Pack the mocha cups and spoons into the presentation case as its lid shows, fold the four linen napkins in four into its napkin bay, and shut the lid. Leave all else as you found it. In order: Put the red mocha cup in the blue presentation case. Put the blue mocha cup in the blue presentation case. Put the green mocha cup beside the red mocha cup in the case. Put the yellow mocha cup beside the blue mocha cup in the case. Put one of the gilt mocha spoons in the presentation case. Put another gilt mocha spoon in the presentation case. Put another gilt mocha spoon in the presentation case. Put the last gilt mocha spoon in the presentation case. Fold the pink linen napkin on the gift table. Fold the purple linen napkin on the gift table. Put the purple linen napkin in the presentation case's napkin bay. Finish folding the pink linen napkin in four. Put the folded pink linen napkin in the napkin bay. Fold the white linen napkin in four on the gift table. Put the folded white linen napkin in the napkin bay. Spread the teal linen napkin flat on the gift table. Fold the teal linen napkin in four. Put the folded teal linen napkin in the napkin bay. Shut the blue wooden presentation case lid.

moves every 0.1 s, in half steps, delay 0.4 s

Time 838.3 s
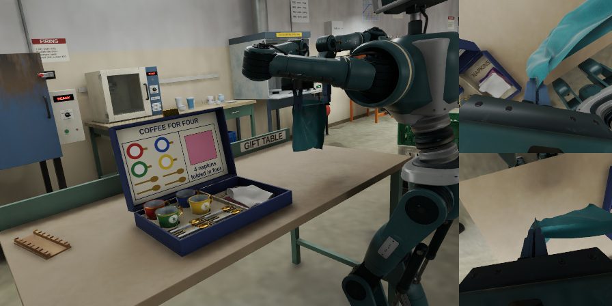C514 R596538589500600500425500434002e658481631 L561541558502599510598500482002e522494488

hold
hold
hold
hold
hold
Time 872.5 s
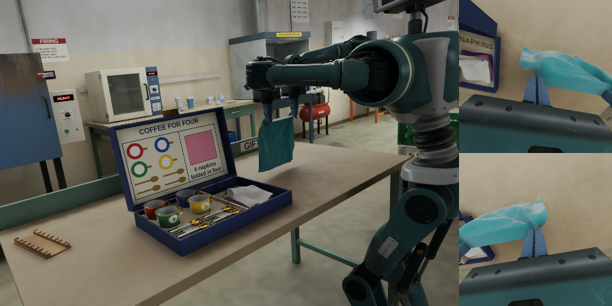C514 R567552612499600500575501566002e641487625 L537552585500600501576499565002e524503510

hold
hold
hold
hold
hold
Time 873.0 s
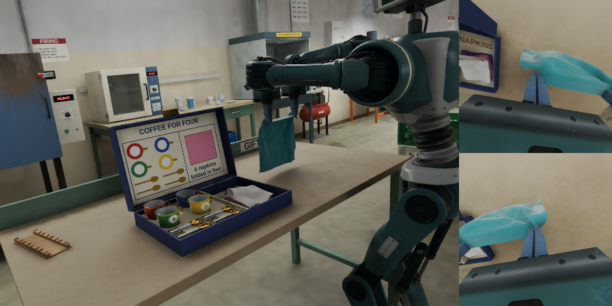C514 R567552612499600500575501566002e641487625 L537552585500600501576499565002e524503510

hold
hold
hold
hold
hold
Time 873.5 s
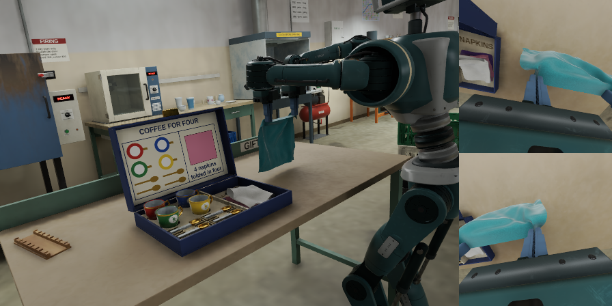C514 R567552612499600500575501566002e641487625 L537552585500600501576499565002e524503510

hold
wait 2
R506502499 L500504493
R509508494 L506508489
R517516487501500498500 L510516483
R522522484 L517522477
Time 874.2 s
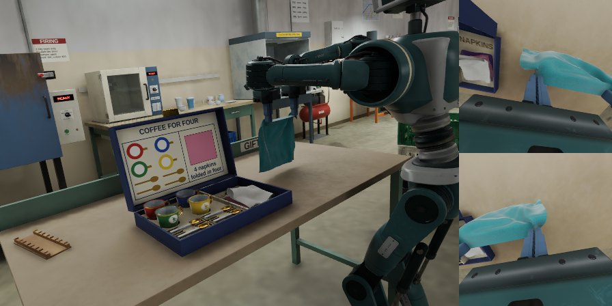C514 R567552612499600500575501566002e641487625 L537552585500600501576499565002e524503510

R524528481 L519528474
R525530479 L520532473
R524532478 L519534474
R523532479 L519534474
R524532481 L519532474
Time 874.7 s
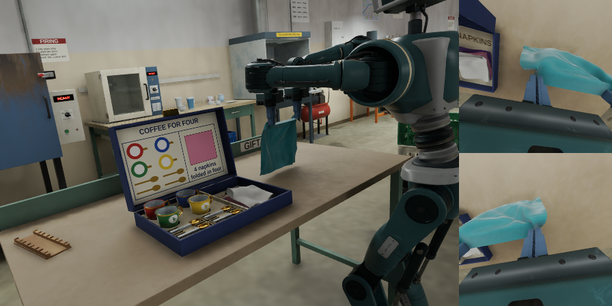C514 R570556608499600500575501566002e642488626 L540556581500600501576499565002e523504508

R525532479 L520532473
R525532479 L520534473
R524532478 L519534474
R523532479 L518532476
R521530481 L517530477
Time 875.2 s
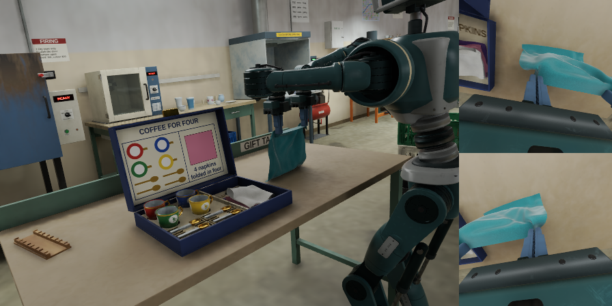C514 R576564602499600500575501566002e644490628 L546564575501600501576499565002e522508503

R518522486 L514524481
R513514492 L508514486
R507508498 L503506492
R504504501
hold
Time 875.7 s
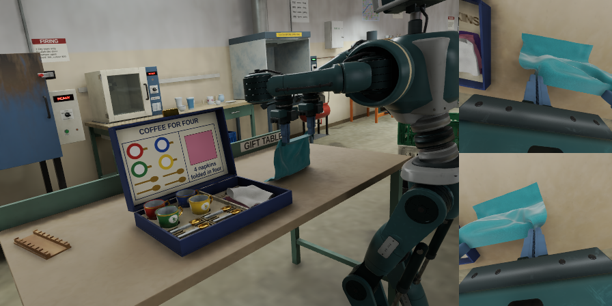C514 R581572596499600500575501566002e645492629 L551572569501600501576499565002e521512500

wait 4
R506504499 L500506493
R509510494 L506512489
R515520486 L513522480
R521528481501498498500 L519528474499498502500
R525532476 L521532471
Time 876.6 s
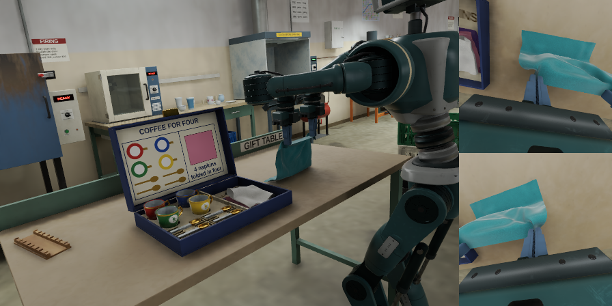C514 R582573595499600499575501566002e645493630 L552573568501600501576499565002e521513499

R526532475 L523534469497498500500
R527534473 L524536468497498500500
R526534475501498498500 L524534468
R526534475 L524534468
R527534473 L524534468499498502500
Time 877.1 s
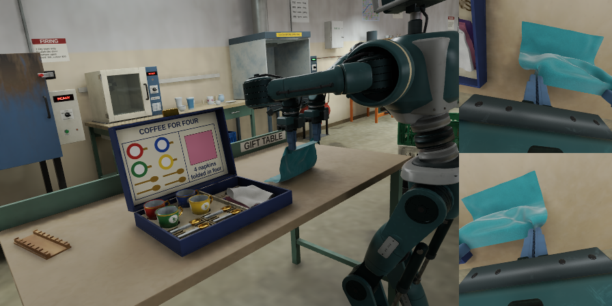C514 R586578591499600500575501566002e645495630 L556578564500600501575499566002e521515497

R527534473 L524534468
R527532473 L524532468
R529532471 L525534466
R530532473 L524534468
R530532473 L524532468
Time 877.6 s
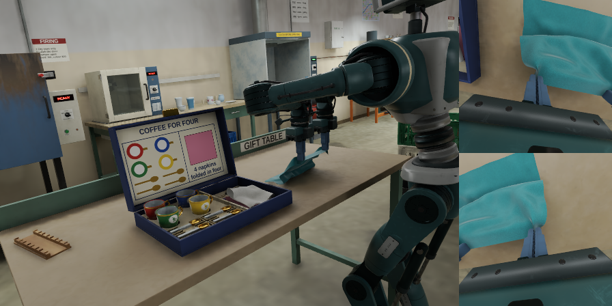C514 R593587584500600500574500567002e643499629 L563587556500600500575499567002e521520494

R527532473 L524532468
R526530475 L523532469
R525530476 L521530471
R525528476 L520528473
R524528478 L520528473
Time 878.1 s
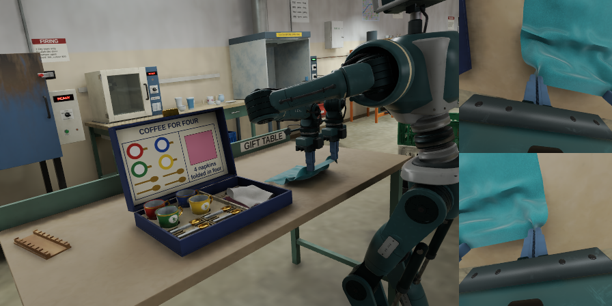C514 R600595576500600500574501567002e640503628 L570595549500600501574499567002e522525492

R523526479e487516490 L518526476
R520526483 L517526477e502516501
R515522486 L511524481
R513518490 L508518486
R512516494 L506514489
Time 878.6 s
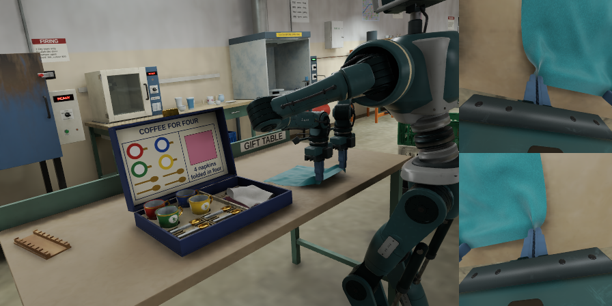C514 R605603569500600499574501567002e637509626 L576603542500600501574499567002e523531490

R507510498 L503510492
hold
hold
hold
R503502502 L497502498
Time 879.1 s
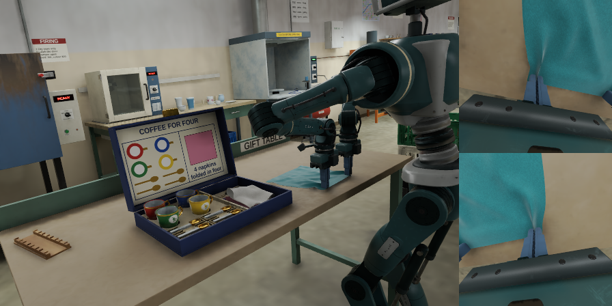C514 R609608566500600499574501567002e635513625 L579608538501600501574499567002e524534490

L497504498
R502506501 L498506496
R502506501 L498506496
R502506504 L497506498
R502506504
L497506498
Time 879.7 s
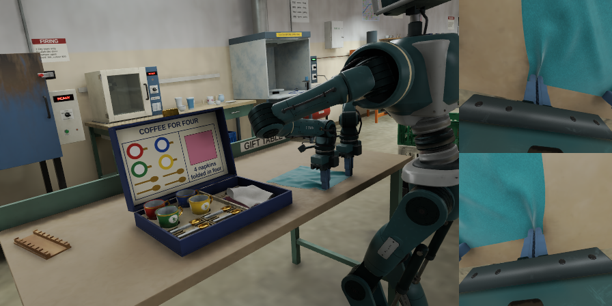C514 R609609565500600499574501567002e635514625 L579609538501600501574499567002e524534490

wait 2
R505506506501500498511 L495506494499500502511
R510506510501500498520 L490506490499500502520
R510504510 L488506489
R508502509502500501513 L490504490498500499520
R508502509 L492504491
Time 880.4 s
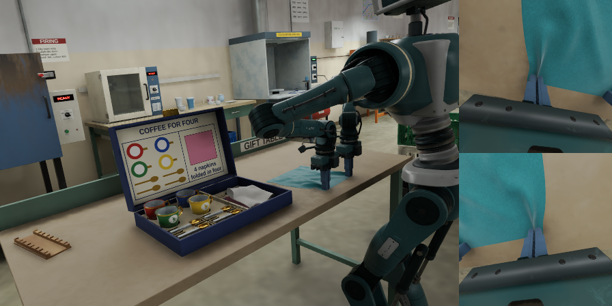C514 R609609565500600499574501567004e635514625 L579609538501600501574499567002e524535490

R507502508500500500500 L493504492
R504502505 L495504494
hold
hold
L500504497499498502500
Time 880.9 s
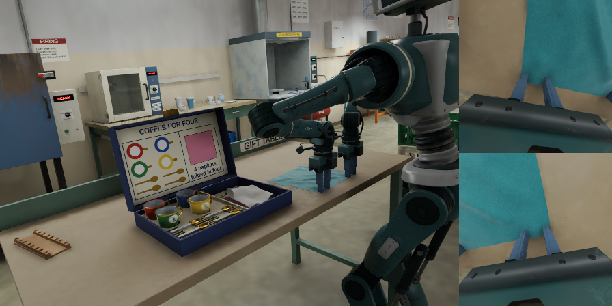C514 R612610568500600500574500567031e636514626 L577609536501600500574499567031e523534486

hold
L498504499500500500497
L498504499500500500509
hold
R502500501 L501502498
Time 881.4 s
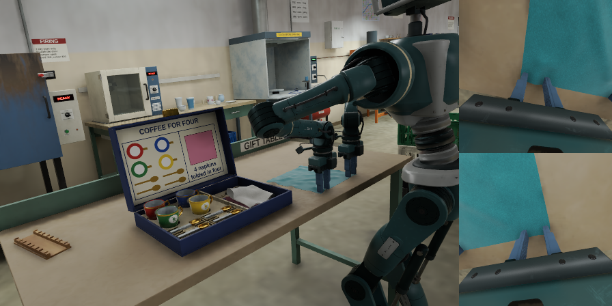C514 R612610568500600500574500567031e637514626 L577609535500600500574500567031e523533485

R502494501 L500496500
R499484502 L498486499
R496470502 L496472502
R495460506e506464502 L494462505
R490458513 L486458509
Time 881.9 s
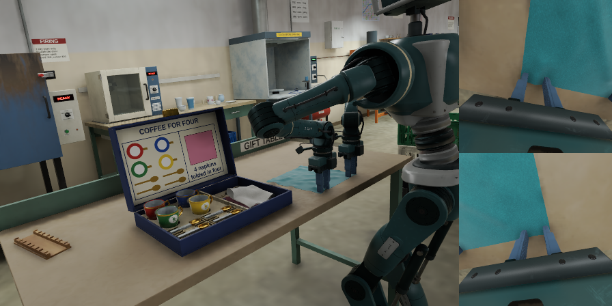C514 R612610568500600500574500567031e637514627 L576609535500600500574499568030e523533485

R485460517 L482460511
R486464519 L480464513e493468500
R487468518 L480468513e494470501
R490478513 L484478511e497484498
R494486508 L491486506
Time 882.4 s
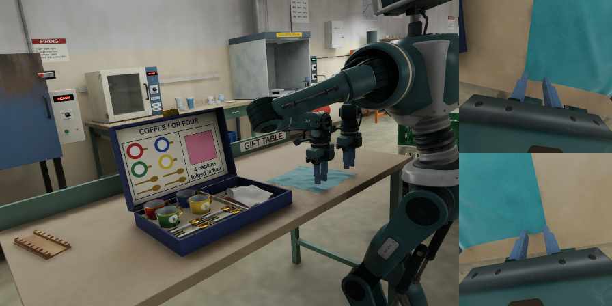C514 R611601570500600500574500567031e639507628 L574601536500600500574500567030e522530484

hold
hold
hold
R498502503500494500515 L498502503500506500515
R496500505500488500500 L495500504500512500500
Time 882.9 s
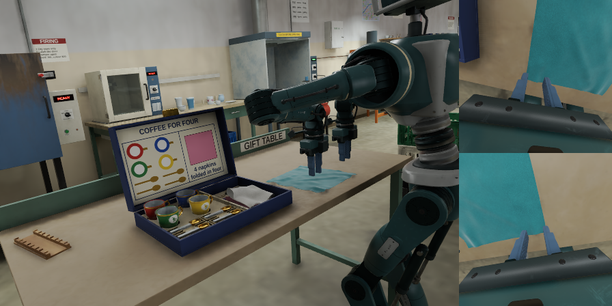C514 R608594574500600500574500567031e642502629 L570595539500600500574500567030e521524484

R494500511500478500500 L491500506500520500500
R492500514502470501500 L487500508500528500500
R491500516502466501500 L486500509500534500500
R488500516502464501500 L483500510502536501500
R488500516500462500500 L484500508502536501500
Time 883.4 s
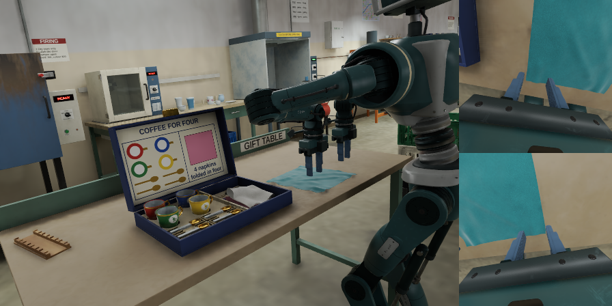C514 R608594574500600500570500572045e642502629 L570595539500600500578500563045e521524484

R490500517499462502500e504488498 L486500509502536501500
R490500517500462503500e504488501 L484500511502536501500e497488500
R490500517502462501500 L484500511500536500500
R491500516502462501500 L484500508500536500500
R491500516502464501500 L486500509503536500500
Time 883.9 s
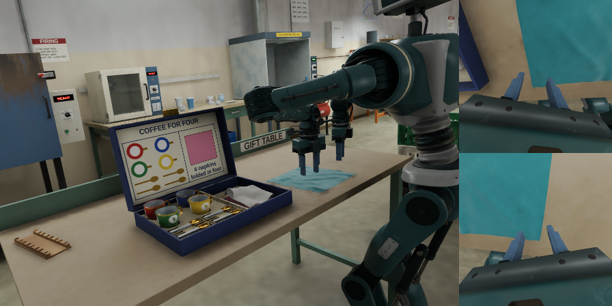C514 R605595578499600500543500590046e644500630 L566595542500600501593500536045e521522483

R489500514500464500500 L484500511503536500500
R488502513500462500500 L487502510502536501500
R489506512499462502500 L489504512500536500500
R489506512500462503500 L492506511501536498500
R490506510500462503500 L492506511501536498500
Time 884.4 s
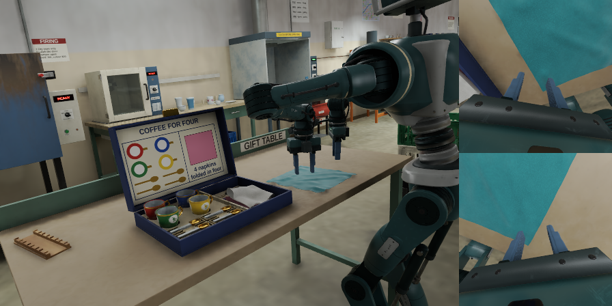C514 R602595583497600500510500599046e645498630 L562595544500600503600500503045e521520483

R488506509499462502500e498498499 L490508510503536500500e499492504
R488508509499464502500 L490506513503538500500
R487506510499464502500 L490506513503538500500
R490506510499462502500 L492506511501536498500
R488506509500462503500 L493506510501536498500
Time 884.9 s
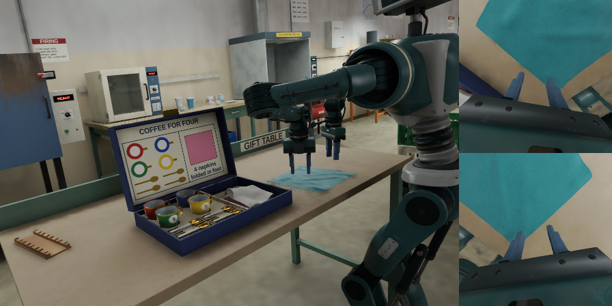C514 R599596586496600498475500597046e646499631 L559596547502600504595499470045e521520483

R488506509500464503500 L490506510502534501500
R488506509500466500500 L491506508502532501500
R492504507500474500500 L494504508501524498500
R495502504500484500500 L496502505501516498500
L498502503500508500500
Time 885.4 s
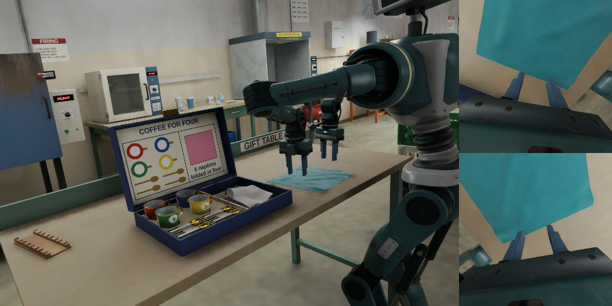C514 R596598588495600496444500583046e646500631 L557598550504600505580499440045e520519485

R500500500500498500500
L500500500
hold
R500502500 L500500500
R500506500 L500506500
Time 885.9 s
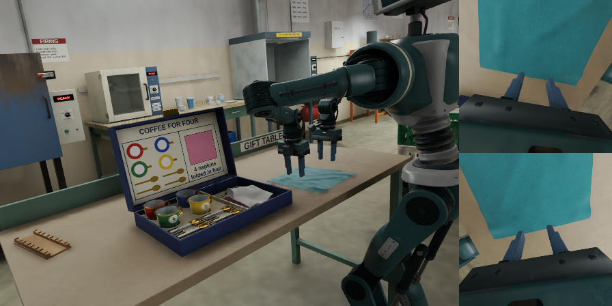C514 R595599589496600495431501572046e646501631 L555599552505600505569500428045e520519486

R502514501 L500516500
R502526501 L499528502
R502536501 L499536502
R502538501 L499536502
R503532500 L498530499
R501524498e491510496 L500524500
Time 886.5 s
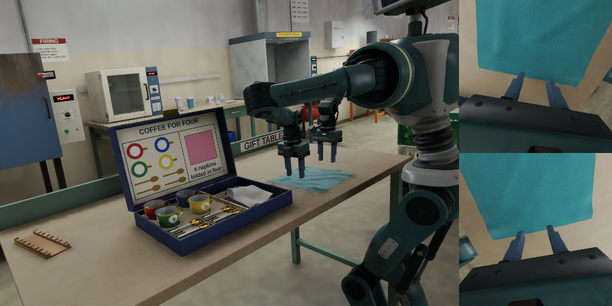C514 R595601590495600495431500572046e646502631 L555601552505600504569500428045e520519486

R500520500 L500520500
R499514502 L500514500
R500508500e505514504 L500508500
R500506500e510518507 L500508500
Re506512505
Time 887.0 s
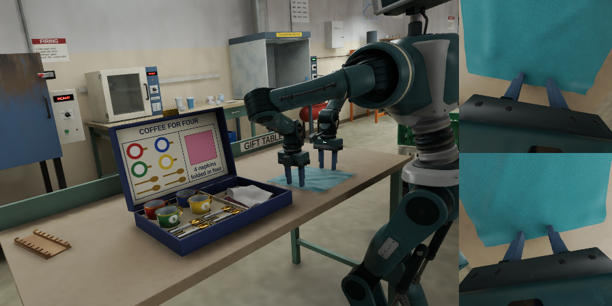C514 R595609589496600495431501572046e644507631 L555609552505600504569500428045e521523488

hold
hold
R500506500500500500490 L500508500500500500490
R500506500500500500490 L500508500500500500490
R499506502502500501490 L500508500500500500490
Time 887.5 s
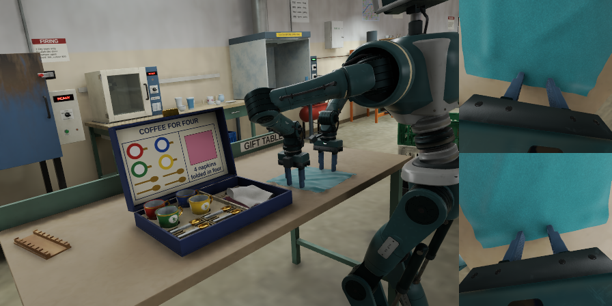C514 R595610589496600495431501572046e644510631 L555610552505600504569500428045e521524488

R499506502502500501490 L498508499500500500490
R500506503500500500490 L498508499501500498490
L498508499501500498495
hold
hold
R499506502500500500490 L500508497500500500490
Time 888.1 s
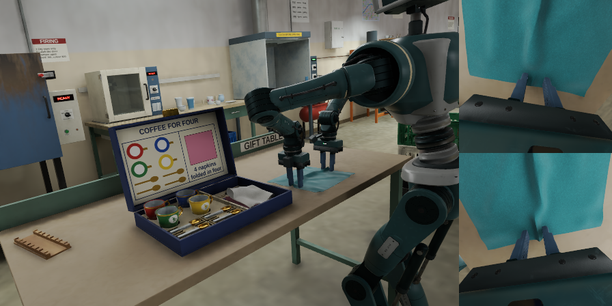C514 R595610589495600495431500572026e644510631 L555610552505600504569500427027e521524489

R499506502500500500490 L500508497500500500490
R500506500500500500493 L498508499500498500493
R502506501500500500494 L498508499500498500494
R502506501500500500495 L498508499500500500495
hold
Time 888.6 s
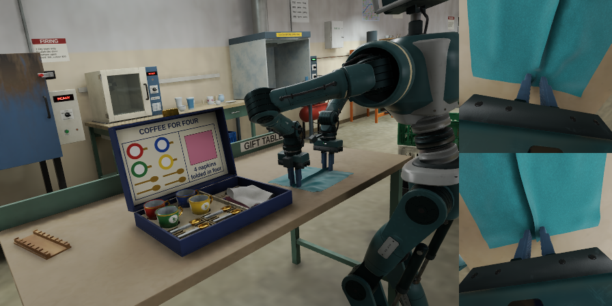C514 R595610589495600495431501572013e644510631 L555610552505600505569500427013e521524488

hold
hold
hold
hold
hold
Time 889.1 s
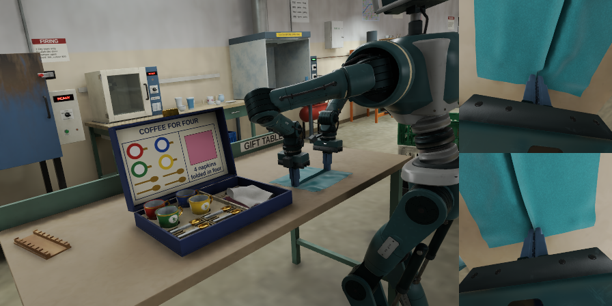C514 R595610590495600495431500572002e644510631 L555610552505600505569501427003e521524488

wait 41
R503504500 L502506497
R503500500 L502504497
R502496501 L501498498
R500490500 L500492497
R500486500 L500488500
R500486500 L500488500
R500490500 L500490500
R500494500 L500492500
hold
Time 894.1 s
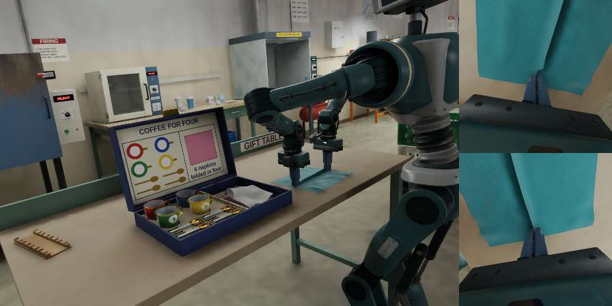C514 R595608589495600495431501572002e645509631 L555609552505600505569500428002e521523488

hold
hold
R501496498 L501496498
R502488497 L502488497498500499500
R505476496498500499500 L504476495
R506466495 L506468495497500498500
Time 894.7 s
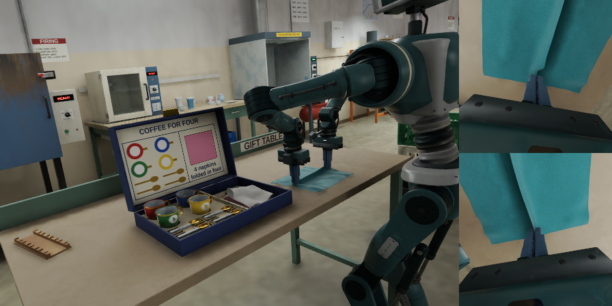C514 R595606590495600495431501572002e645508631 L555607552505600505569500428002e521522487

R507462490497500498500 L509462492497500498500
R508462489 L510460490497500498500e496474495
R511462488498500496500e508472499 L512462487497500498500e500478493
R514462488496500495500e508470499 L512462487495500496500e500484490
R513462485495500496500 L513462485496500495500e500482490
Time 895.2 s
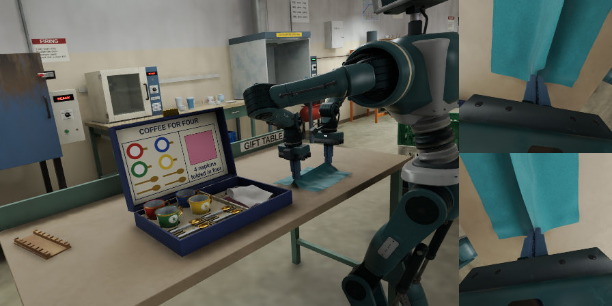C514 R596601588496600494431502572002e647505632 L556601551506600503569498428002e521520486

R515464483495500496500 L516464485496500495500e500484490
R517464483 L516466485
R519466481496500495500 L517466483497500498500
R519468481496500495500 L519466481495500496500
R518470479495500496500 L520470480495500496500
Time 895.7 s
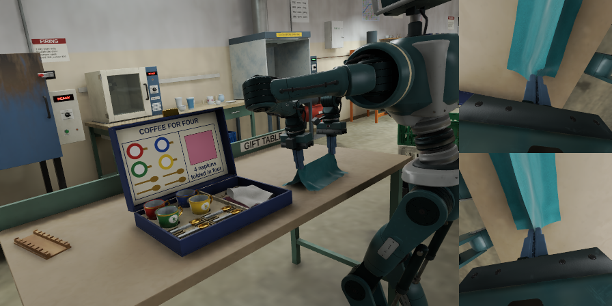C514 R599591585499600490431506572002e649498632 L559591548509600501569494428002e520515484

R519470477495500496500 L521472478495500496500
R522472477496500495500 L523474475496500495500
R525478473496500495500 L525478473496500495500
R526484472495500496500 L526482472495500496500
R527488473495500496500 L527488473495500496500
